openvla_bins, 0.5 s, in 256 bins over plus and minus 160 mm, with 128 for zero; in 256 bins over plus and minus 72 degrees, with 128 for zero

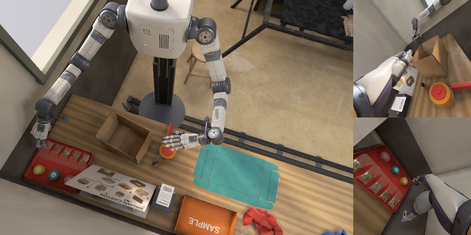R -728 106 1246, -36 30 88, -18 90 -39, 96, tips 15 -12 123, 24 106 124, 6 106 125, -10 40 66, -22 39 59. L 13 140 1232, -48 37 80, 88 11 47, 30, tips 56 -104 74, 27 -143 97, 5 -153 102, -18 -145 97, -40 -123 85. Base. Camera 2241, 6 -38 -92

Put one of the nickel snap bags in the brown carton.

128 128 128 128 128 128 255 128 128 128 128 128 128 128 128 128 128 128 128 128 128 128 128 128 128 128 128 128 80 128 128 128 128 128 128 128 128 128 128 128 128 128 128 128 126 115 130
